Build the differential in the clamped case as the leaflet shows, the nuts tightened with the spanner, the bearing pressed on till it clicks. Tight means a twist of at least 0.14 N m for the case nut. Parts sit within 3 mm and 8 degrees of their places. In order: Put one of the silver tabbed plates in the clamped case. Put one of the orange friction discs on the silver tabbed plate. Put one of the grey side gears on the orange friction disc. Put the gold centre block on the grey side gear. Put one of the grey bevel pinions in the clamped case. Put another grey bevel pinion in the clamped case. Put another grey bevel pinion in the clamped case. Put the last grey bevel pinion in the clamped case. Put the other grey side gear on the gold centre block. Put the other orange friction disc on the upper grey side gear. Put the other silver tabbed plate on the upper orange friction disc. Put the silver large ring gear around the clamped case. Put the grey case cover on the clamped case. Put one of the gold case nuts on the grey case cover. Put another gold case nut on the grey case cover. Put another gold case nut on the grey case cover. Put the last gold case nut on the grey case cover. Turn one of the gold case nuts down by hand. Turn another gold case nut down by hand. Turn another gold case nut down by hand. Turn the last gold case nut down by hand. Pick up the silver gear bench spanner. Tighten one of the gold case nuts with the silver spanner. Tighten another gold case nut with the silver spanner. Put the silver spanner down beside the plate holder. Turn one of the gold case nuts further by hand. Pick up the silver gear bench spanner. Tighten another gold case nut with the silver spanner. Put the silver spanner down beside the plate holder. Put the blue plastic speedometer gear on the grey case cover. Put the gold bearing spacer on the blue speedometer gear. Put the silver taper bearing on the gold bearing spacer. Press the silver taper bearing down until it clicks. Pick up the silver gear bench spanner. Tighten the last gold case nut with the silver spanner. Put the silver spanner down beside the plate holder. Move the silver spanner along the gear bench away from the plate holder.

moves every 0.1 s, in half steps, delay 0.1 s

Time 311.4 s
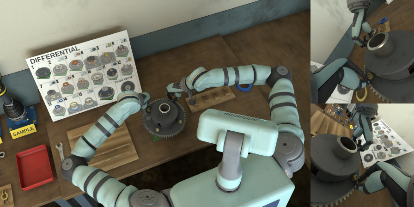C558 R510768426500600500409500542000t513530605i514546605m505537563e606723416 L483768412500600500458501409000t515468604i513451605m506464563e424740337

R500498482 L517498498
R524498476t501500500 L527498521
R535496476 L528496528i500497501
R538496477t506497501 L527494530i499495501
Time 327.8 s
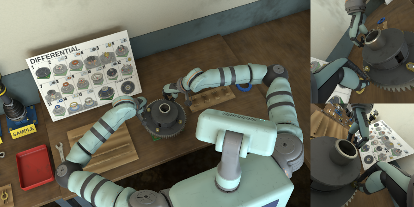C558 R512768423500600500409500542000t509532604i514548605m505537563e608721416 L481769410501600500458500409000t513469605i513452606m506464563e422740335

R532496485i500497500
R520498501i501490498
R500498518i502487498 L503496497
R466498525i502488498
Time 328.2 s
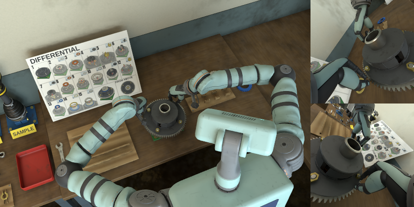C558 R516768423500600500409500542001t513530605i513551606m505537563e612721415 L481768410501600500458500409000t513469605i513452606m506464563e422740335

R444498521t499500500i500498500
R463498501i500501500
R498496480i500503500
R524496476i500502500
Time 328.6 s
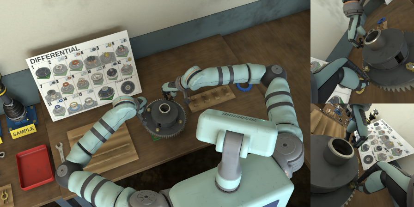C558 R509769425500600500409500542000t512531605i514546605m505537563e605722416 L481769410501600500458500409000t513469605i513452606m506464563e423740335

R535496476t503498500
R537498478
R533498483
R518498500i501491498
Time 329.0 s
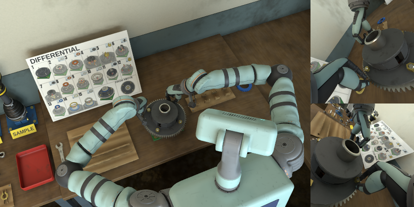C558 R515768422500600500409499542004t513531604i512557607m505537563e612721415 L481769410501600500458500409000t513469605i513452606m506464563e422740335

R496498517i502488497
R466496525i501492498
R444496521i500499500
R463498501i500502501
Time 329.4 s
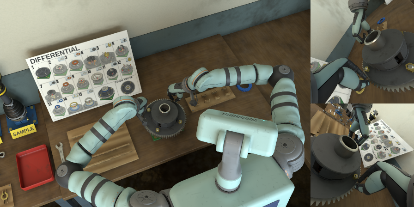C558 R512768426500600500409500542000t513530604i514546604m505537563e605722416 L481768410500600500458500409000t513469605i513452606m506464563e423740335

R500498482
R525496474
R535496476
R537498478t504495502
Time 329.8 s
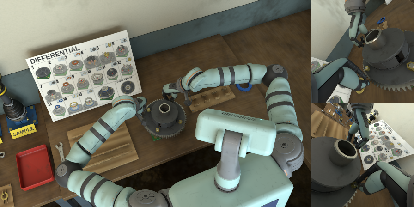C558 R512768424500600500409500542000t510534603i514548606m505537563e608721416 L481769410501600500458500409000t513469605i513452606m506464563e422740335

R533500483
R520500501t500499501i501489498
R498498518i502488497
R466496525i502490497
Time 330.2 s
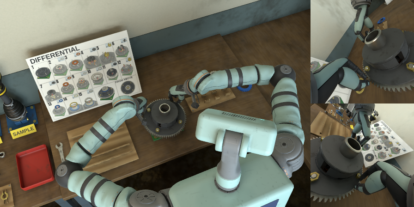C558 R516768423500600500409500542002t513530605i513550606m505537563e611721415 L481769410500600500458500409000t513469605i513452606m506464563e422740335

R445496520i500499500
R465498499i500502501
R500498482i499503501
R524496476t500501499
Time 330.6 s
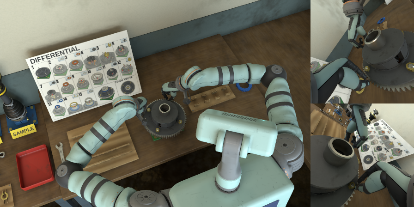C558 R509769425500600500409500542000t512530605i514547605m505537563e605722416 L481769410501600500458500409000t513469605i513452606m506464563e423740335

R534496478
R537498478t504495501
R533498483
R520498501t501499501i502490498
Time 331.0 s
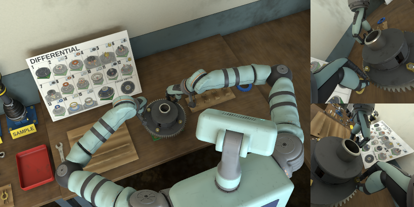C558 R515768422500600500409499542005t513531604i512559607m505537563e612721415 L481769410501600500458500409000t513469605i513452606m506464563e422740335

R499498517i502487497
R466496525i502490497
R444496521i500498500
R465498499i500502501
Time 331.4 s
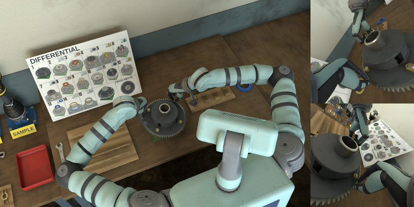C558 R512768426500600500409500542000t513530605i514545604m505537563e605722416 L481768410500600500458500409000t513469605i513452606m506464563e423740335

R498498480i499503501
R518496478
R522496486
R518498500t504496501
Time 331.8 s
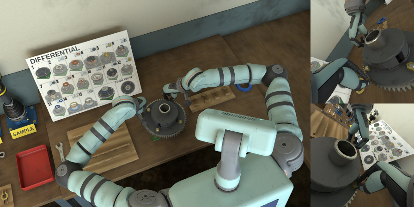C558 R511768424500600500409500542000t509534604i513547605m505537563e607722416 L481769410501600500458500409000t513469605i513452606m506464563e422740335

R512498513t505496501
R489498521t502498500
R468498521t500500499
R474496513t499501500
